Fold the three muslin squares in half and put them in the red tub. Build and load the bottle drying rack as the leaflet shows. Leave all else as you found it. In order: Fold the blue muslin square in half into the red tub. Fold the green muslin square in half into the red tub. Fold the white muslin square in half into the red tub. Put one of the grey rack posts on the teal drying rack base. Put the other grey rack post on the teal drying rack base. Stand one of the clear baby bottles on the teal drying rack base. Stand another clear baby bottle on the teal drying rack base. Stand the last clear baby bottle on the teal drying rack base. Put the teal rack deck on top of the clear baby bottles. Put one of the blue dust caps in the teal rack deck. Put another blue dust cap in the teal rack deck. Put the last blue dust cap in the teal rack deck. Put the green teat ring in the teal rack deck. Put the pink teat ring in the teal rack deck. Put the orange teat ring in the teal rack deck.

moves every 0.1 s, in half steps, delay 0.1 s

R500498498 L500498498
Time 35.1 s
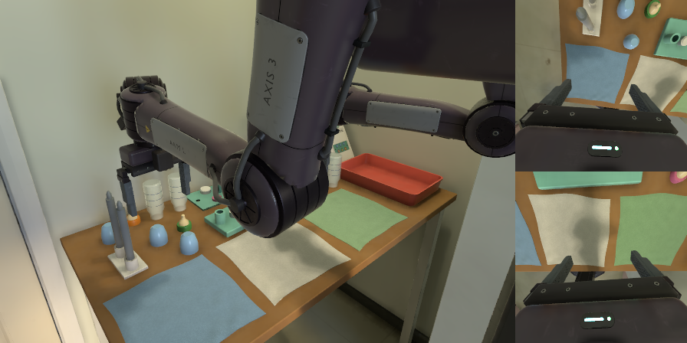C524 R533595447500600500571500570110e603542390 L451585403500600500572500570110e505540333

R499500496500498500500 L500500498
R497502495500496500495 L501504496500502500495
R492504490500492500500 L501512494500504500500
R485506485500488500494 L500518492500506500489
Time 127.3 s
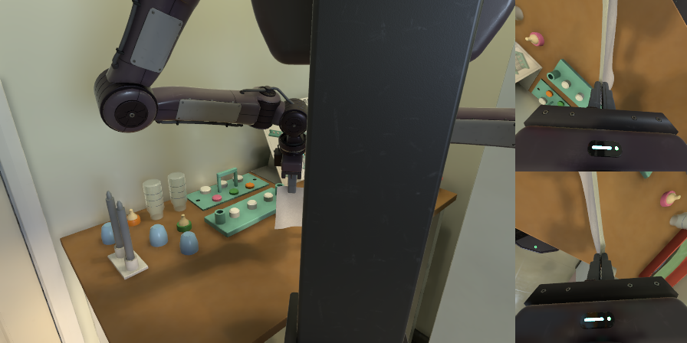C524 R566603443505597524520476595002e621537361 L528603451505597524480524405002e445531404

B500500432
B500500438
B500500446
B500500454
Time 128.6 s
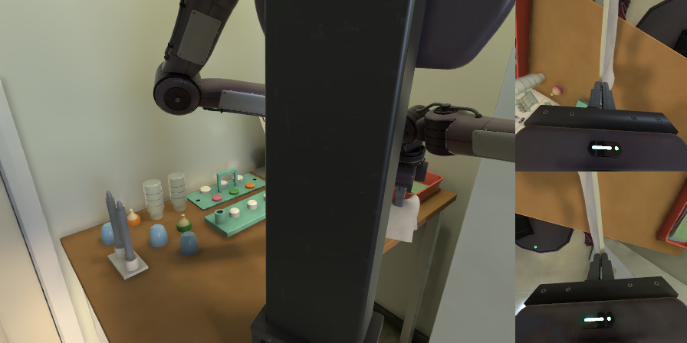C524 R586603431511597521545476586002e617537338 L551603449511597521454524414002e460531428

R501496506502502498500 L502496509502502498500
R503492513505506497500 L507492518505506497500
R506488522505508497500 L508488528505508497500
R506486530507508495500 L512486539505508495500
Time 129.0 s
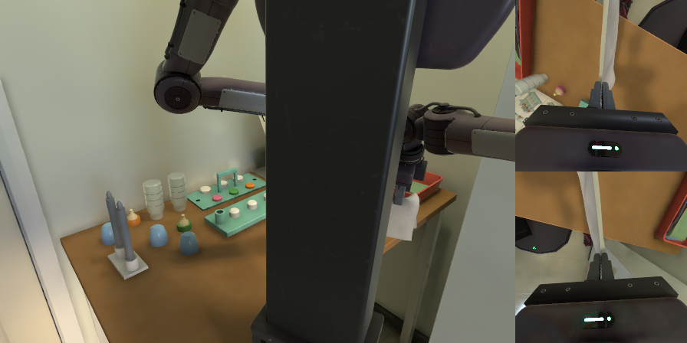C524 R586602434513596523547473584002e618537341 L553602453513596523452527416002e460530430

R507482536509510494500 L516482550507510493500
R508480542509512494500 L519478557509512494500
R509478547509514494500 L518478561512514492500
R511476547512514492500 L519476565512514492500
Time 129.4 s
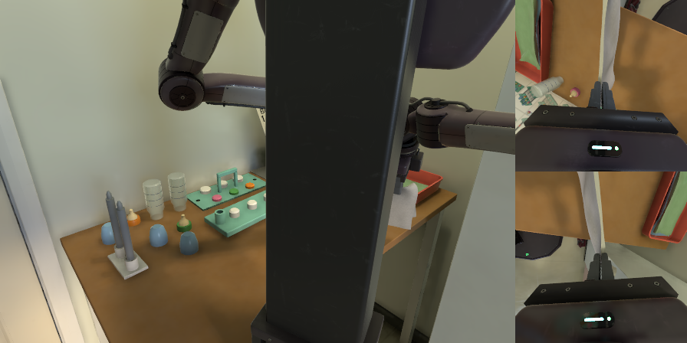C524 R588598443520594528553466578002e622537351 L557598465520594527447534422002e461528435

R510474549512514492500 L522474564512514492500
R513472548510514492500 L522472562512514492500
R513470546510512492500 L524472560510512492500
R517470546509510494500 L527468559510510492500
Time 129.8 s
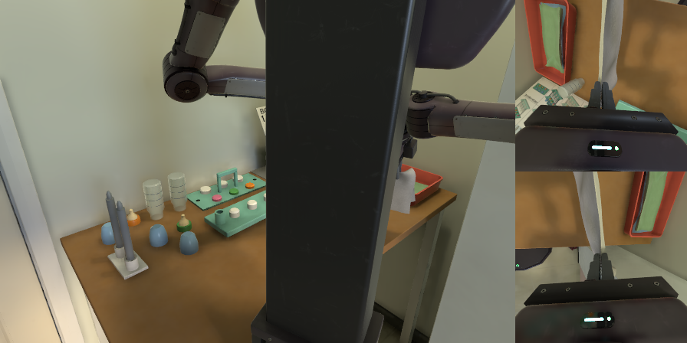C524 R590593453528591532558458570002e625535360 L561593478527591532442542431002e461526440

R519468545509510494500 L528466555510510492500
R522464543510510492500 L530462553510508492500
R524462544510508492500 L530462551508508491500
R525460546508506491500 L530460551508508491500
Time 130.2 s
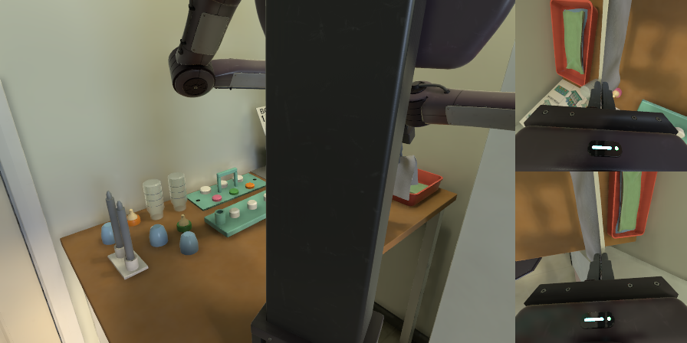C524 R595585465537586536560448561002e627532372 L568585492537586537440552439002e466525447

R526460544508506491500 L530460551508506491500
R528464544507508493500 L532462552508506491500
R528466544507506493500 L535464550507506493500
R532468545507504493500 L537466550507504493500
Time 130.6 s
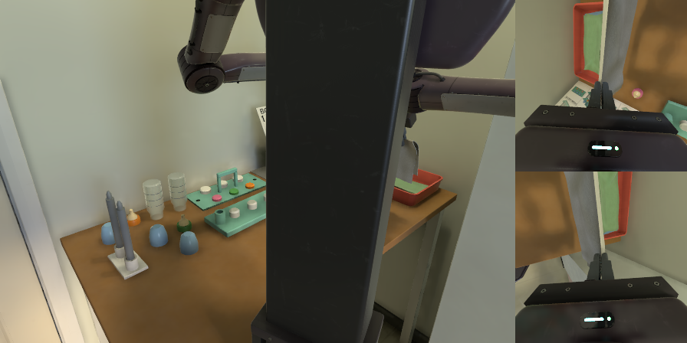C524 R601577476543581539560442554002e627528380 L575577505544581539440559445002e471524452

R535470546506504493500 L539470551507504495500
R539472547505504495500 L543474550505504495500
R541476547505502497500 L543476550505502495500
R543478548505502497500 L543478548
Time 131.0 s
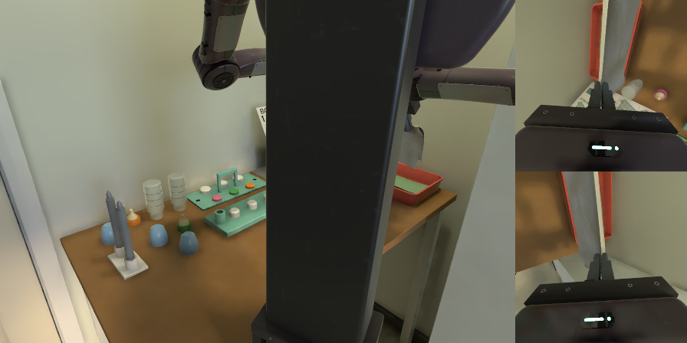C524 R610571487548578541559437550002e627526386 L584571517548577541441563450002e480523457

R546480546503502496500 L545480548503502496500
R545480548503502496500 L547478549503502496500
R545480548505500497500 L545478550505500497500
R543480548505500497500 L545478550505500497500
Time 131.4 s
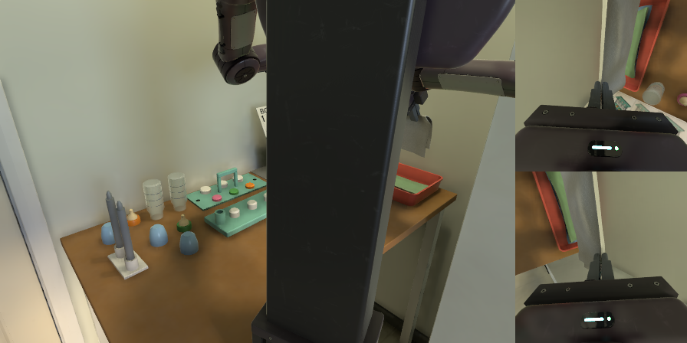C524 R620567499551576542558435548002e625523392 L595567528551575542442566452002e492520462

R545480548503502496500 L545480550503502496500
R543480548503502495500 L545480548503502496500
R543480548 L543480548505500497500
R540480543505500497500 L540480545505500497500
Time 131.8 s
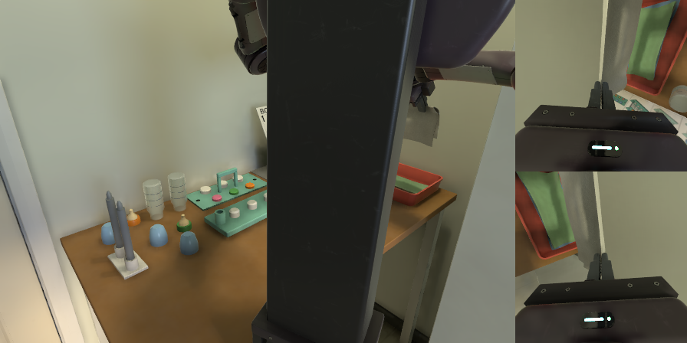C524 R630563510553573543557432546002e623518399 L605563540553573543443568454002e505514467

R535482538505500497500 L537480540503500496500
R530484531 L530482531503500496500
R524486523502500498500 L522486523
R516490513 L513490515502500498500
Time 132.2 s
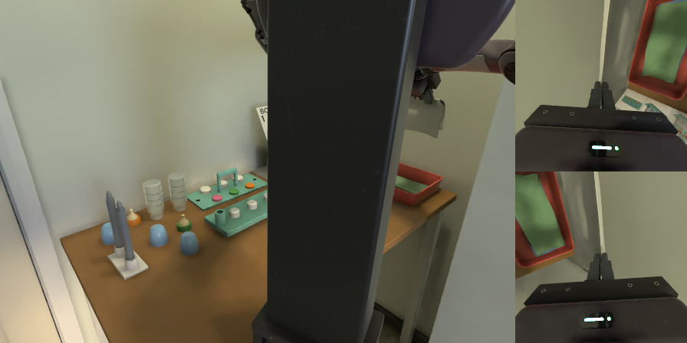C524 R638560519554571544556430545002e621514405 L613560549555571544445570455002e516507469

R509492508 L509492508
hold
hold
R501498496 L499496496
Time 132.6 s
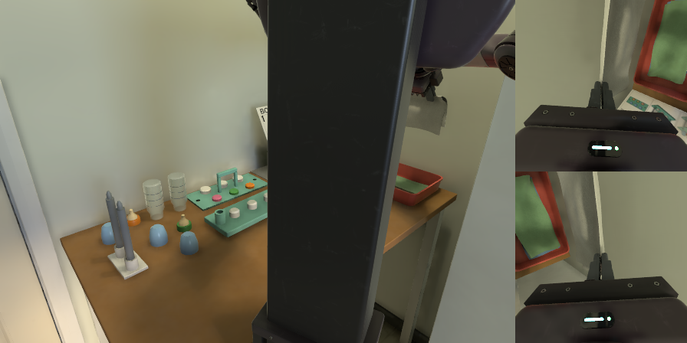C524 R639559521555571544555430545002e620512406 L615559552555571544445571456002e518505469

hold
hold
hold
hold
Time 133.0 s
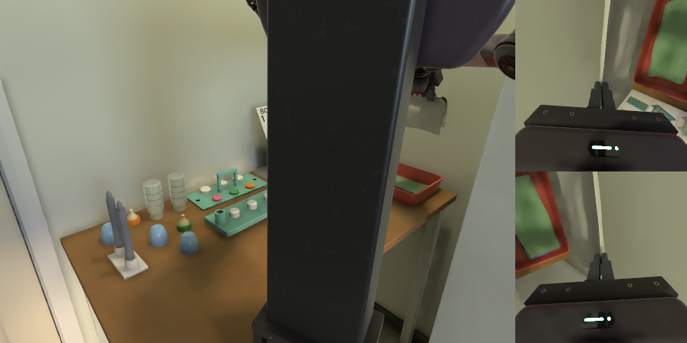C524 R639559521555571544555430545002e620512406 L615559552555571544445571456002e518505469

hold
L497498495
R501504494e490502508 L497504495e513500499
R501514496e490514508 L499514496e515510499
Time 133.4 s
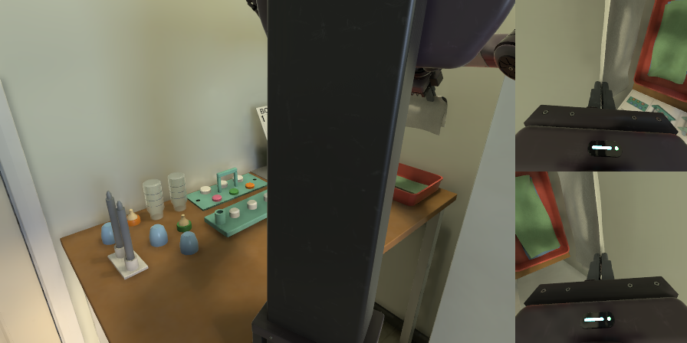C524 R639559521555571544555430545002e620513406 L615559552555571544445571456002e518505469

R499526496500502498500e492524509 L499526496e512520500
R501536496e494532507 L499534496e512530500
R501544496e493536507 L498544498e513534499
R501548496e493538507 L499550496e515534499
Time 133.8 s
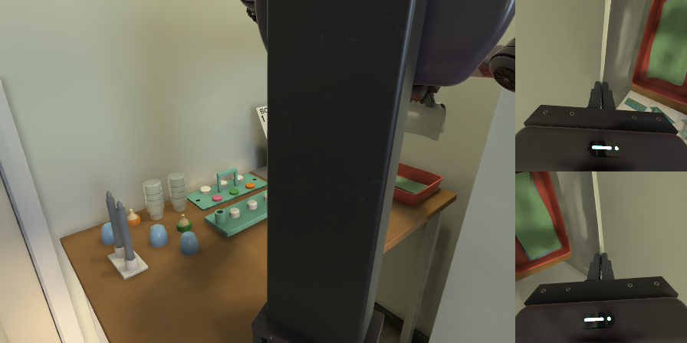C524 R640567521556571544555429544002e620521407 L615567552555571544445571456002e519513469

R499546496e493538507 L497544495e513534499
R499540496e493536507 L497538495e512534500
R499538496e494536507 L497536495e512532500
R499538496e494536507 L497538495e512532500
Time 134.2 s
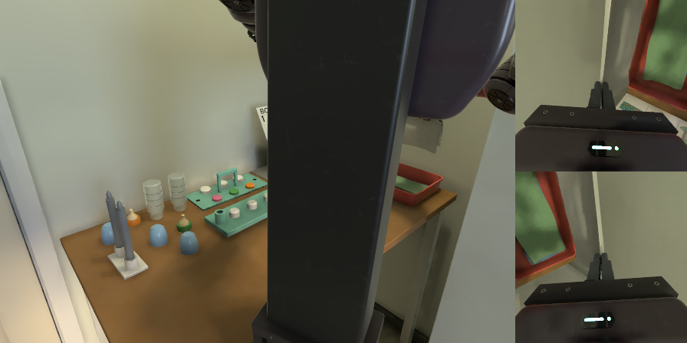C524 R640577521556571544555429544002e619530407 L615577552555571544445571456002e519523469

R501538496e494536507 L499538496e512532500
R501538496e494536507 L499538496e513534499
R501538496e494536507 L499536496e513534499
R501536496e494536507 L497536495e512532500
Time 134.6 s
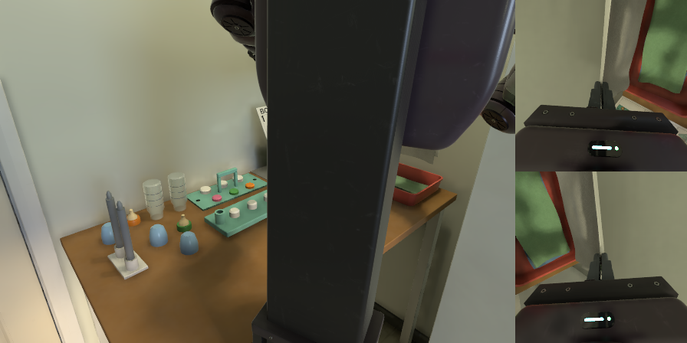C524 R639587521556571544555429544002e619539407 L615586552555571544445571456002e519532469

R501534496e495536505 L497536495e512532500
R498536498e494536507 L499536496e512532500
R499540496e494538507 L499538496e512534500
R501540496e495538505 L499538496e512534500
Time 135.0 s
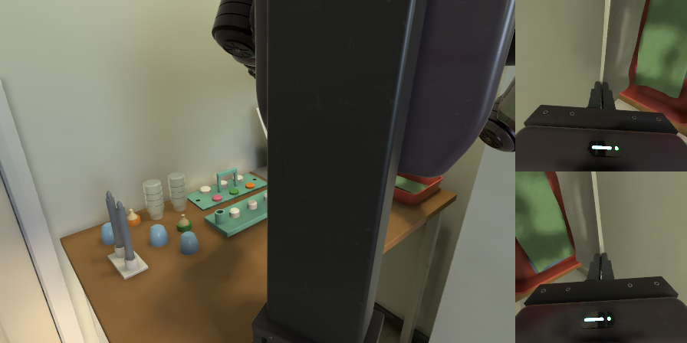C524 R640594521556571544555429544002e619546407 L615594552555571544445571456002e519539469

R501536496e495536505 L499536496e510534500
R501528496e497536505 L497528495e508532502
R499518496e497528505 L497518495e508524502
R499508496e497512505 Le510508500
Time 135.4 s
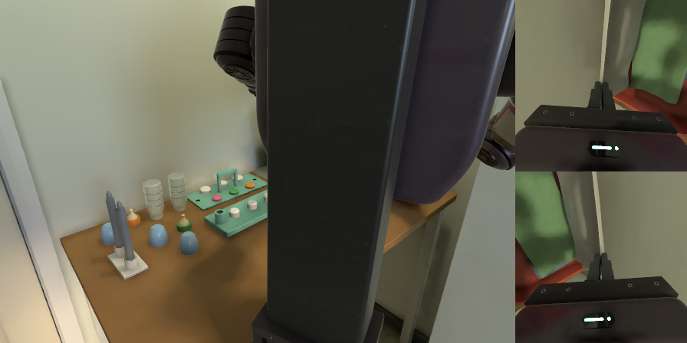C524 R640603521555571544555429544002e620557407 L615603552555571544445571456002e519549469

L499498496
L499498496
hold
hold
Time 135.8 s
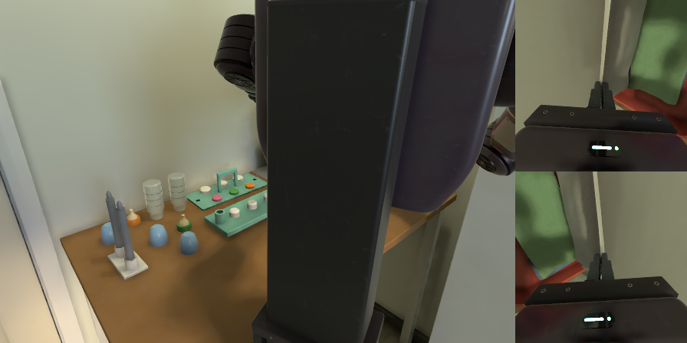C524 R639604521556571544555429544002e620557407 L615604552555571544445571456002e519550469

hold
hold
R499500496 L495500495
R495504493500500502500 L494504491
R492510488 L490510488500500502500
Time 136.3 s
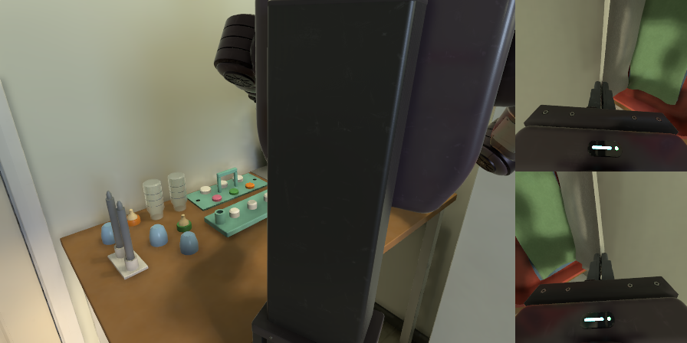C524 R639605521555571544555430544002e620558406 L615604551555571544445571456002e518551469

R489514483499500504500 L487516483497500504500
R488520481497498505500 L484520480495500503500
R488522481495498505500 L482522480495500505500
R486524481495498505500 L482526480494500507500
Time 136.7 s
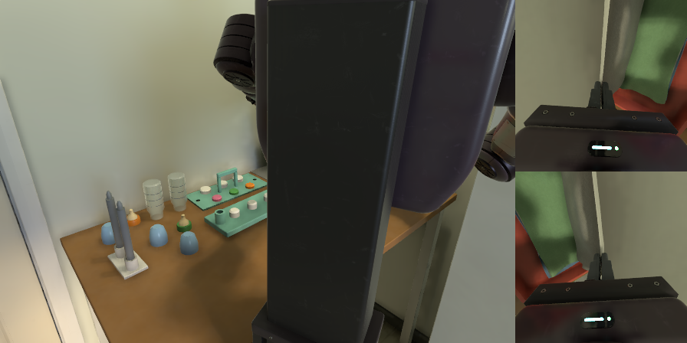C524 R636609518552574543557433547002e619560404 L612609548553574542443568454002e515553468

R485526483494498507500 L482526480494498507500
R488526481494498509500 L482526480494498507500
R486526481494498509500 L484526480494498509500
R486526481494498507500 L484524480494498509500
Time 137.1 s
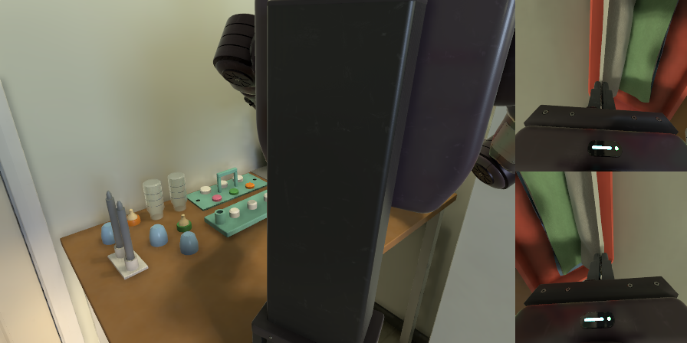C524 R633615514547579540560439551002e618563402 L608616544548579539440562450002e514555468

R486526481493498507500 L482524478494496509500
R486524481493498507500 L480524478494498507500
R486524481494498509500 L482524478493498507500
R484522480494498509500 L482524478492498509500
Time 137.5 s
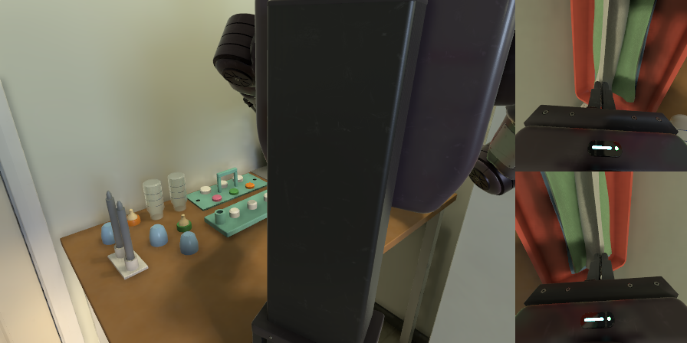C524 R630622511541583537563445555002e616566400 L604621540542583536437556446002e513557467

R484522480493498507500 L480522478494498509500
R484524478493498507500 L480522478494498509500
R484522480492498509500 L480522478492496509500
R486520481494498509500 L482520480493498507500
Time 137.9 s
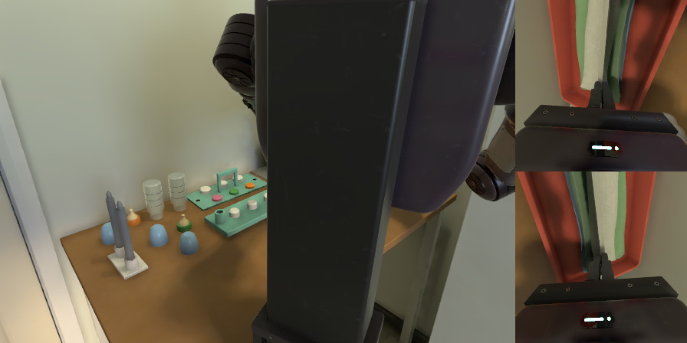C524 R626627507536588532565452559002e614568399 L600627536536588532435548441002e513558466

R489518483494498507500 L485518483494498507500
R492512488 L489512485
R496506491498500502500 L494506491497500504500
hold
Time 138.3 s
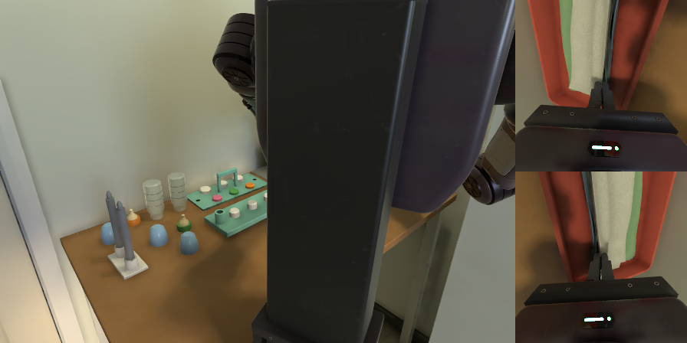C524 R624630505532590530566456561002e613569398 L597631533532590530434544439002e513559465

L498496498500500500500
hold
hold
hold
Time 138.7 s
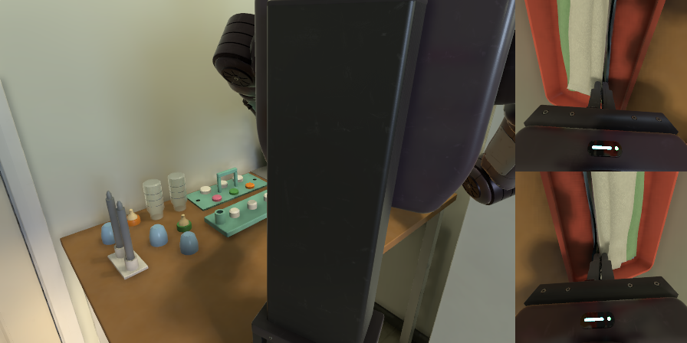C524 R624630505532590530566456561002e613569398 L597630533532590529434544439002e513559465

hold
R501498496
L499496496
hold
hold
R501498496
hold
R501498496500500500538 L498498498500500500538
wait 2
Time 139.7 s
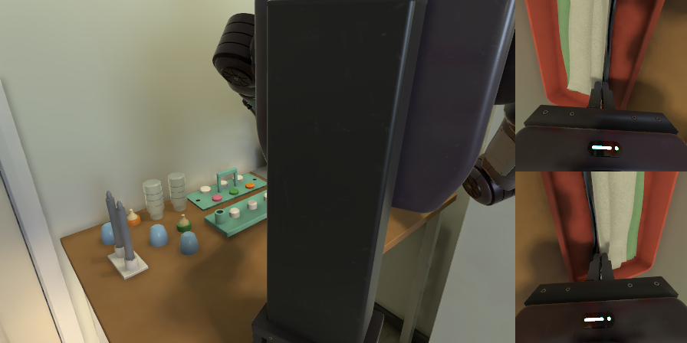C524 R624630504532590530566456561002e613569398 L597630533533590529434544439002e512559465

hold
hold
hold
hold
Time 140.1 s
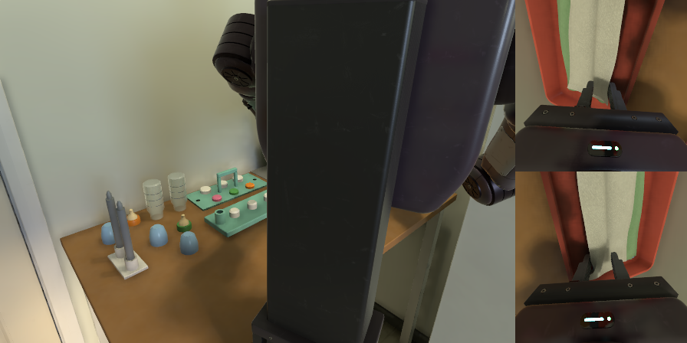C524 R624630504532590530566456561040e613569398 L597630533532590529434544439040e512559465

hold
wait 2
R500494498 L501492496
R500482498e496480507 L501482496e508482500
R500466498e497462505 L498466498e508464500
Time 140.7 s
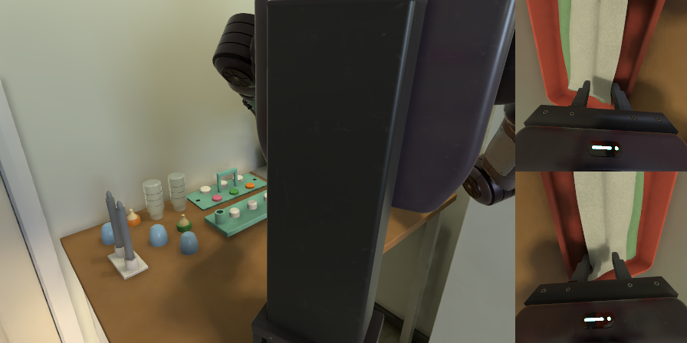C524 R624629504532590530566456561040e613568398 L597629533533590529434544439040e512558465

R499454496e499454506 L499454496e506454501
R499446496e499456504 L497446495e505454503
R501452496e499456506 L498452498e506456501
R500460498e498456508 L500458498e510456500
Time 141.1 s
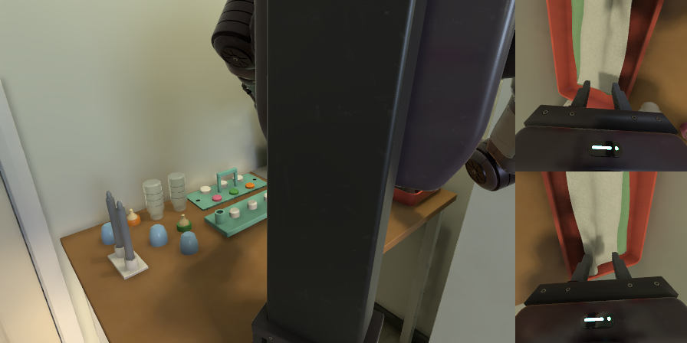C524 R624618504532590530566456561040e613559397 L597618533533590530434544439040e512548465

R500462498e496456507 L501460496e508458502
R500460498e497458505 L501458496e508456502
R499462496e497458505 L499462496e508458502
R499468496e496456507 L498468498e510458500
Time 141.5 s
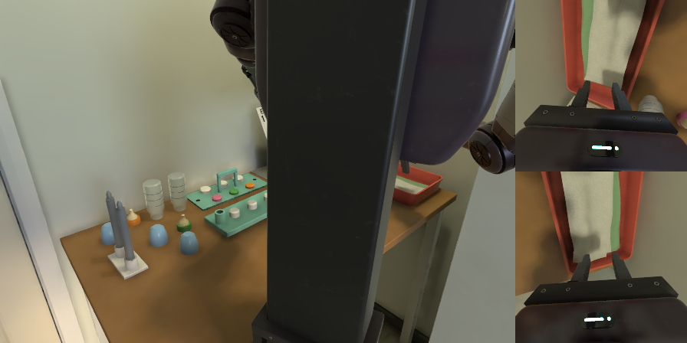C524 R624610504532590530566456561040e613551397 L597609533533590529434544439040e512540465

Re496466507 Le513468499
L499496496
R500498498
hold
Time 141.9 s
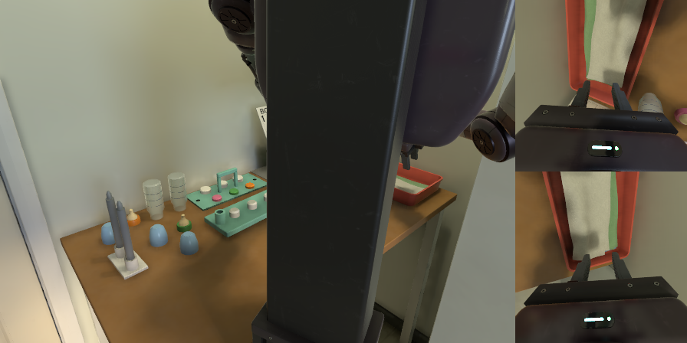C524 R624608504532590530566456561040e613547398 L597608533532590529434544439040e512537465

hold
hold
R501490496e497488505 L499490496e508488502
R501478496e496474507 L499476496e510474502
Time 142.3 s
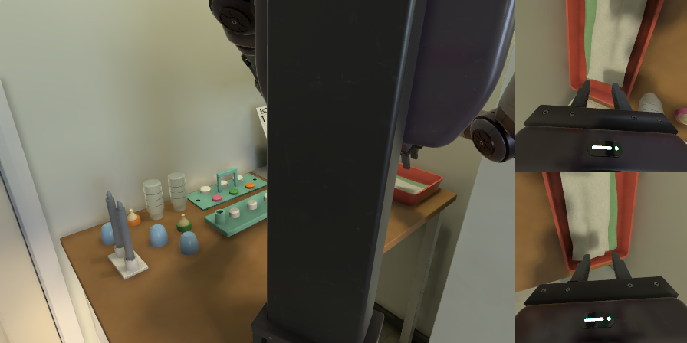C524 R624607504532590530566456561040e613546397 L597607533533590529434544439040e512536465

R498462498e498460508 L500462498e510460502
R499450496e499456506 L499450496e507454504
R501448496e499454506 L499448496e507454504
R501454496e498454508 L499452496e508454502
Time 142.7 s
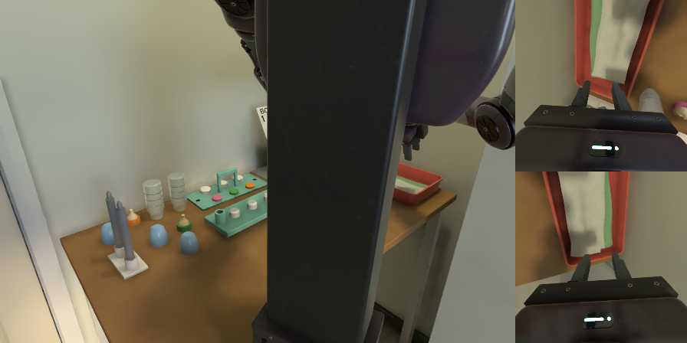C524 R624597504532590530566456561040e613538397 L597597533532590530434544439040e512528465

R500458498e498454508 L501458496e510454502
R500460498e496456507 L500460498e510456502
R501460496e496458507 L500458498e510458502
R501464496e496458507 L499462496e508458500
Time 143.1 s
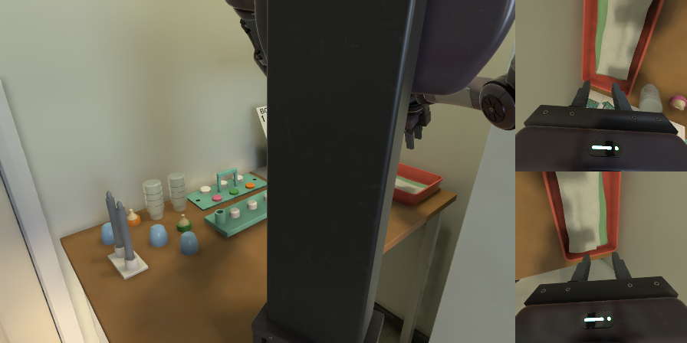C524 R624588504532590530566456561040e613530397 L597588533532590529434544439040e512519465

R501472496e496456509 L499472494e513458499
Re496470509 L499488496e512472500
hold
hold
